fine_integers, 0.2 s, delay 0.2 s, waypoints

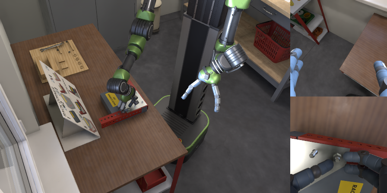R 551 -36 64, 1 0 -100, 99 -10 1, 15, tips 0 -17 129, 12 16 131, -12 15 130. L 511 338 368, 62 16 -77, 12 -99 -11, 126, tips 0 75 145, 12 -74 147, -12 -74 147. Base. Camera 1267 600 1229, -54 -39 -74, -63 78 4
55051,-3616,6424,23306,21000,77,1514,0,-1682,12947,1151,1565,13072,-1152,1519,13019,51146,33777,36786,-28222,-1211,-10058,12610,0,7518,14543,1151,-7408,14653,-1152,-7408,14653,0,0,0

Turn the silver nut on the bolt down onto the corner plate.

55500,-3214,6474,9282,30044,34,1435,0,-1679,12956,1152,1607,13079,-1152,1492,12981,51172,33843,36749,-28222,-1211,-10066,12610,0,7520,14542,1152,-7410,14652,-1151,-7410,14652,-13,-63,-1
